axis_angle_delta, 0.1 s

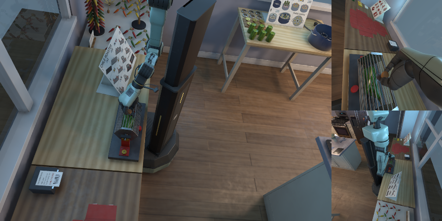R -8 337 229, 1 1 -100, 18 98 1, 9, tips 20 36 148, 21 74 150, 8 54 76, -13 52 68. Base. Camera -460 956 1352, 21 -54 -81, -83 -54 15

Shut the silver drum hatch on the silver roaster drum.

position: 0.0 0.0 -0.4; rotation: -0.76 -0.21 0.61 0.1; gripper: 0.0; thumb: 0.2 2.7 -1.0; index: 0.4 -2.6 -1.0; middle: 0.0 0.0 0.0; ring: 0.0 0.0 0.0
base: 0.0 0.0 0.0
